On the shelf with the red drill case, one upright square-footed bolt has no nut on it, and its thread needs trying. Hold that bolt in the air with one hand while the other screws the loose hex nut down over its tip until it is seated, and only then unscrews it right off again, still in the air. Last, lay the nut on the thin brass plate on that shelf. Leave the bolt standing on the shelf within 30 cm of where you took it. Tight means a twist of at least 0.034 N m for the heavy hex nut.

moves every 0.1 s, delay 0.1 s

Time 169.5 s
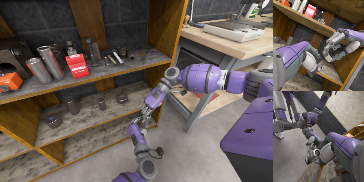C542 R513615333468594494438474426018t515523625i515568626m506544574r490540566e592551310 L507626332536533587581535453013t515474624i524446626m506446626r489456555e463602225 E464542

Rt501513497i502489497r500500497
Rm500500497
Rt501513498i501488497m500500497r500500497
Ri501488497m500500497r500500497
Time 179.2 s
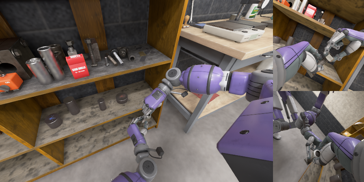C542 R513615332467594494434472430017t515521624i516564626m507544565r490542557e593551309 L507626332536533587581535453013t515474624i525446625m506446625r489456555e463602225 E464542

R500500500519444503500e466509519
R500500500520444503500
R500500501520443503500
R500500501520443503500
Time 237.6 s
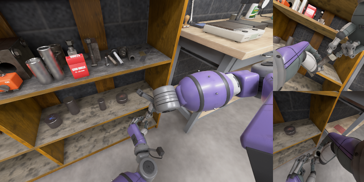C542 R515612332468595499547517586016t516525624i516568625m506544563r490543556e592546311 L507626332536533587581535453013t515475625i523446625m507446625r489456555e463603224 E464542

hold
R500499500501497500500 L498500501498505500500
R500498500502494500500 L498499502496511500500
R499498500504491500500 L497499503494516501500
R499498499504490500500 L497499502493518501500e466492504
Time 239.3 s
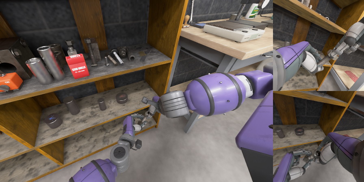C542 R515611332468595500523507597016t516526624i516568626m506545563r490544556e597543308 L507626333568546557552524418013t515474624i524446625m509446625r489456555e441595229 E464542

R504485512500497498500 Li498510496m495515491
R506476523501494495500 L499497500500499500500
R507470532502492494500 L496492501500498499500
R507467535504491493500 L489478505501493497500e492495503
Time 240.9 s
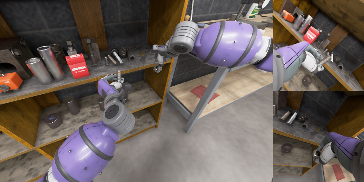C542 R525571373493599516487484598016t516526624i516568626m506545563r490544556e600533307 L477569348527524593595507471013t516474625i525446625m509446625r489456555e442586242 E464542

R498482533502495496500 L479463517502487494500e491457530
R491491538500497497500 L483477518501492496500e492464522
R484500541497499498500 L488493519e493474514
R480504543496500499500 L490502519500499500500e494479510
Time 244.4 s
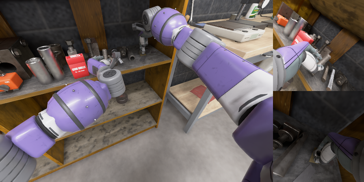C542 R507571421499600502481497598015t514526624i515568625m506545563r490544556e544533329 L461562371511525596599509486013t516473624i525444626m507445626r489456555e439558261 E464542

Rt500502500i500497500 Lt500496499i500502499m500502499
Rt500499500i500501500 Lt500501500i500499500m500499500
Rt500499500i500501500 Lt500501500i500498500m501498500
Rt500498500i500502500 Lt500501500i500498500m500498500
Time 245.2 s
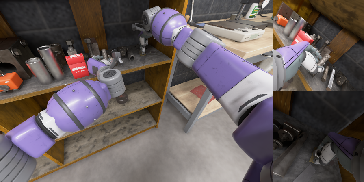C542 R507571421499600502481497598024t514521624i515575626m506545565r490543557e544533329 L461562371511525596599509486026t516478624i525437626m507438626r489457557e439558261 E464542

Rt501492500m500499507r500499505 Lt499502500r500502506
Rt500499500m500500505r500499505 Lt499498500i499497500r500501505
Rt500502500r500498504 Lt499497500
Rm500500502r500499503 Lr500500502
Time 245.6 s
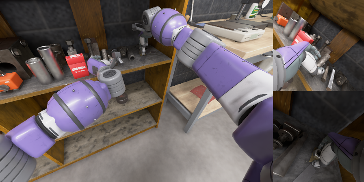C542 R507571421499600502481497598032t515513624i515578626m506543573r490541564e544533329 L461562371511525596599509486040t515482624i524427625m507426625r490460565e439558261 E464542

Rm500500501
Rt500501500
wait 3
R500499500501500500500
R500496500503500500500 L500500498
R501493499506500501500 L501500494
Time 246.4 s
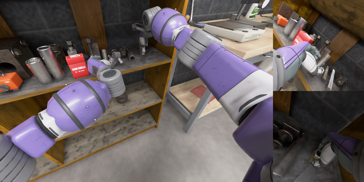C542 R507571421499600503481497598030t515515624i515578626m506543574r490541566e545533329 L461562371511525596599509486039t515480624i524426625m507426625r490460566e439558261 E464542

R502488497510500502500 L502499490
R505486489512500502500 L502497487
R512489473508500502500 L500495483
R518493459504500501500 L498494480
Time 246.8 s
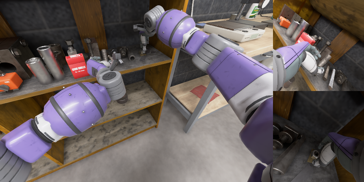C542 R509566418497598517481482597030t515516624i515578626m506543574r490541566e557536328 L462561366511525596599509486039t515480624i524426625m507426625r490460566e437559259 E464542

R522496453 L498493479
R522497452 L497492479e489511489
R523498452 L497492479
R521497453 L497493480
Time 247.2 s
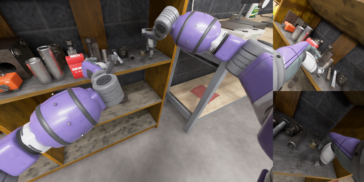C542 R518564400497598520481480596030t515516624i515578626m506543574r490541566e579537321 L461558357511525596599509486039t515480624i524426625m507426625r490460566e432561255 E464542

R520497457499500500500 L498493482
R517498463 L498494484
R513499472 L499495488
R508499482 L498497493
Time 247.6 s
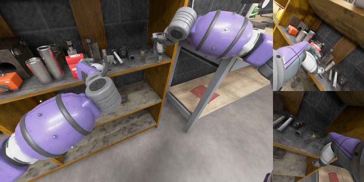C542 R525563385496598520482479596030t515516624i515578626m506543574r490541566e594534311 L460556351511525596599509486039t515480624i524426625m507426625r490460566e428563252 E464542

R504499492 L499499497
R501500498500500500500 L500500499
hold
hold
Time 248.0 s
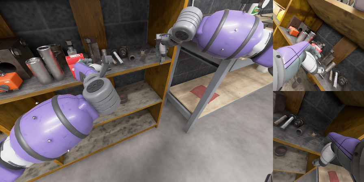C542 R527563380496598520482480596030t515516624i515578626m506543574r490541566e598532308 L460555349511525596599509486039t515480624i524426625m507426625r490460566e427564251 E464542

hold
hold
hold
hold
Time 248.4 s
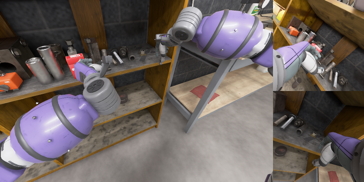C542 R527563380496598520481480596030t515516624i515578626m506543574r490541566e598533308 L460555349511525596599509486039t515480624i524426625m507426625r490460566e427564251 E464542

hold
hold
hold
hold
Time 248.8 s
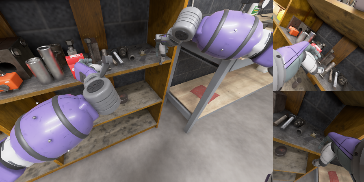C542 R527563380496598520481480596030t515516624i515578626m506543574r490541566e598533308 L460555349511525596599509486039t515480624i524426625m507426625r490460566e427564251 E464542

done
